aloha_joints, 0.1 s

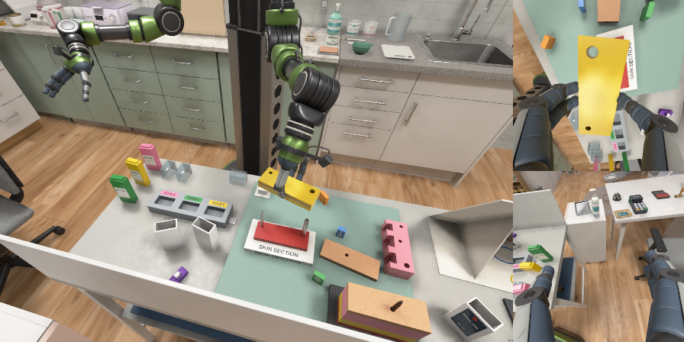R joints 29 3 91 64 -96 26, 581 -288 256, 77 28 -58, 34 -94 0, 126, tips 0 -75 146, 12 74 147, -12 74 147. L joints 42 5 94 26 -71 138, 454 502 196, -3 -1 -100, 100 4 -3, 51, tips 0 34 145, 12 -34 147, -12 -34 146. Torso joints 830. Base. Camera 850 680 660, -58 -41 -70, -58 82 0
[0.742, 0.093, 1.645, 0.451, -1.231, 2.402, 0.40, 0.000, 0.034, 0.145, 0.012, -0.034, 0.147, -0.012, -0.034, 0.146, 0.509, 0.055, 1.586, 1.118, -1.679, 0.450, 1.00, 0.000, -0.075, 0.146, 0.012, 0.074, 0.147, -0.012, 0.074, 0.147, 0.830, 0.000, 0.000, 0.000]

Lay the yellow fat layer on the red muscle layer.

[0.695, 0.061, 1.582, 0.251, -1.001, 2.740, 0.28, 0.000, 0.018, 0.141, 0.012, -0.021, 0.144, -0.012, -0.021, 0.144, 0.509, 0.056, 1.584, 1.117, -1.678, 0.449, 1.00, 0.000, -0.075, 0.146, 0.012, 0.074, 0.147, -0.012, 0.074, 0.147, 0.830, 0.000, 0.000, 0.000]
